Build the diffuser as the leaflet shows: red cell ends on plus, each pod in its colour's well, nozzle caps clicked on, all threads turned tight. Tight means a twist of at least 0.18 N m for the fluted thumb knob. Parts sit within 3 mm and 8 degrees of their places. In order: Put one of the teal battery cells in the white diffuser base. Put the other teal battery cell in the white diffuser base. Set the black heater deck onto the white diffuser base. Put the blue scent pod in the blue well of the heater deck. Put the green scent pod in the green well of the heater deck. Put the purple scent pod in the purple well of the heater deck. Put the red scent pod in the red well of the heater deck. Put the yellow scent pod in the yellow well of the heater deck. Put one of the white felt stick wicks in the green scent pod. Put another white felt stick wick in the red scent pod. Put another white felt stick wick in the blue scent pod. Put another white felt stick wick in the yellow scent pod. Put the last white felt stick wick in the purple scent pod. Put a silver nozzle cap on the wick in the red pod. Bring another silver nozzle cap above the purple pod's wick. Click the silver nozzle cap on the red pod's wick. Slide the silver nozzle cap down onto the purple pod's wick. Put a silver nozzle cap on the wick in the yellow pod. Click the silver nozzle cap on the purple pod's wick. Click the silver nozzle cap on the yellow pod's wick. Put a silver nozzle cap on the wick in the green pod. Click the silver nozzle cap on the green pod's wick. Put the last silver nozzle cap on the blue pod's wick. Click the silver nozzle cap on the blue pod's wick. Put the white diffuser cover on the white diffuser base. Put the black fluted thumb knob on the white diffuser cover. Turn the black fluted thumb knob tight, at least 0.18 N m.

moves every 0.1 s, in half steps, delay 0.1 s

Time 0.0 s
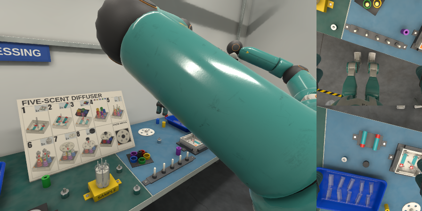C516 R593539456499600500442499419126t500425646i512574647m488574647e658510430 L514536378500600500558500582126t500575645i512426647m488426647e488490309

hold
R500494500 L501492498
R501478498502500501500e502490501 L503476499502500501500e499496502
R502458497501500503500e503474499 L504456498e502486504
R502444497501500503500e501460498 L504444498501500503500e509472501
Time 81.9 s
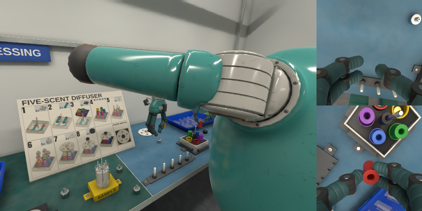C516 R562574449493600500401493515012t500485645i512513646m488515646e635496468 L501574407500600501568499573016t500517645i512484646m488484647e457504347

R465448418
R464480413e420486501
R468530425e420510501
R477570444
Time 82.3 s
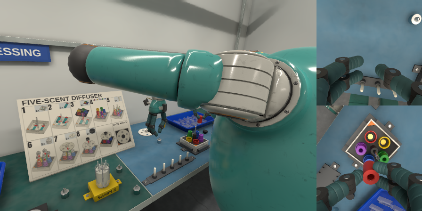C516 R555566431493600501401493515012t500485645i512513646m488515646e619494469 L501575407500600501568499573016t500517645i512484646m488484647e457504347

R487584467500500500500
R495578485
R498546496
R500514500 L500498500
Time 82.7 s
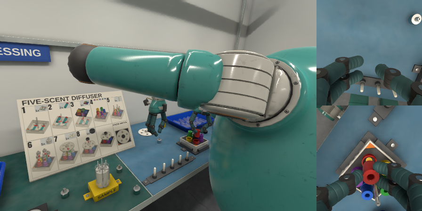C516 R552583425494600501401494515012t500485645i512513646m488515646e612504469 L501575407500600501568499573016t500517645i512484646m488484647e457504347

hold
R500500500
hold
hold
R499500502
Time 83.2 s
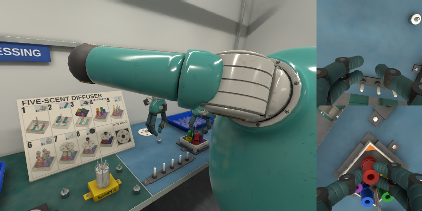C516 R552584425494600501401494515012t500485645i512513646m488515646e612504469 L501574407500600501568499573016t500517645i512484646m488484647e457504347

hold
hold
hold
R500506504
R499512509
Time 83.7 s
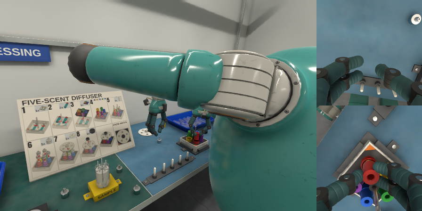C516 R552584425494600501401494515012t500485645i512513646m488515646e612504469 L501574407500600501568499573016t500517645i512484646m488484647e457504347

hold
R499506502
R500508500
R501514498
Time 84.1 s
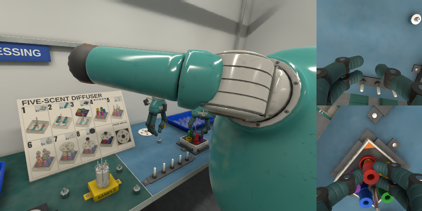C516 R552586426494600501401494515012t500485645i512513646m488515646e612505469 L501574407500600501568499573016t500517645i512484646m488484647e457504347

R500520500
R500524500t500512495i500495498m500489496
R500514500
hold
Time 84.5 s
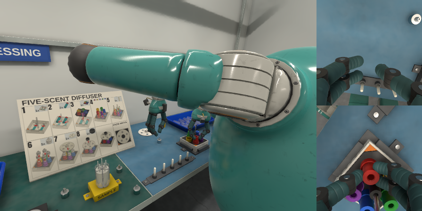C516 R552590426494600501401494515012t500485645i512513646m488515646e612508469 L501574407500600501568499573016t500517645i512484646m488484647e457504347

hold
hold
R500500500
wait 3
R500500500
hold
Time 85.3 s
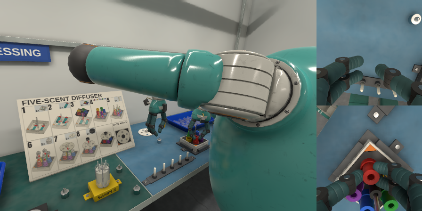C516 R552589426494600501401494515012t500485645i512514646m488515646e612508469 L501574407500600501568499573016t500517645i512484646m488484647e457504347

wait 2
Ri500495499
Rt500505498i500497499m500494498
Rt500499500i500500499m500501500
Rt500498500i500501500m500502500
Rt500497500i500503500m500503500
Rt500497500i500504500m500503500
Rt500497500i500504500m500503500
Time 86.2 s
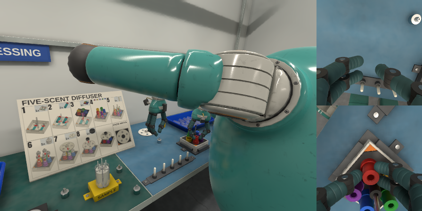C516 R552590426494600501401494515019t500481645i512516646m488518646e612508469 L501574407500600501568499573016t500517645i512484646m488484647e457504347

Ri500503500m500502500
Rt500498500i500503500
R500488500m500501500
R499470502t500498500
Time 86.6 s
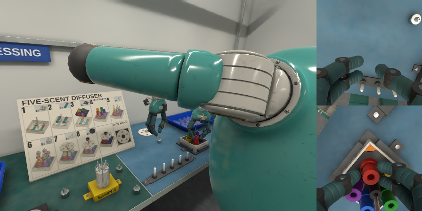C516 R552589426494600501401494515024t500479645i512520646m488520647e612507469 L501574407500600501568499573016t500517645i512484646m488484647e457504347

R496448507t500498500i500503501m500502500
R493428512
R483424532500506500500
R469434556500520500500
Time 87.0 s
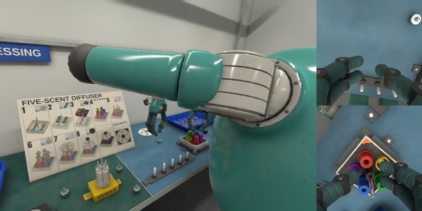C516 R550574430493600501402493516028t500477645i512522647m488522647e615498469 L501574407500600501568499573016t500517645i512484646m488484647e457504347

R455458575501532498500
R448484586500536500500
R445506591500538500500e478506498
R446520589500540500500e469512498
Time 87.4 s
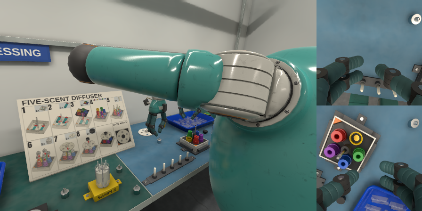C516 R539569448494600502409494542028t500477645i512522647m488522647e612497468 L501574407500600501568499573016t500517645i512484646m488484647e457504347

R447528587502538501500e464520497
R448534586502538501500
R448540586502538501500
R449544584502536501500
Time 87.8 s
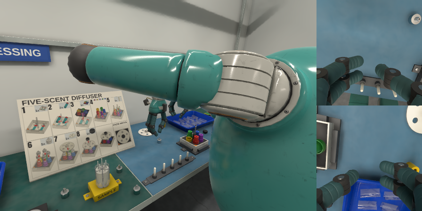C516 R527576467495600504426494566028t500477645i512522647m488522647e603503467 L501574407500600501568499573016t500517645i512484646m488484647e457504347

R450546582502536501500
R450550582502536501500
R455548575502530501500
R462544563502518501500
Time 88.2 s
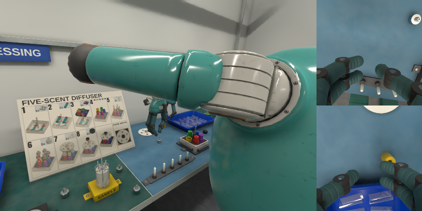C516 R517586485496600505445494583028t500477645i512522647m488522647e589512462 L501574407500600501568499573016t500517645i512484646m488484647e457504347

R472530542502510501500
R488514516
hold
hold
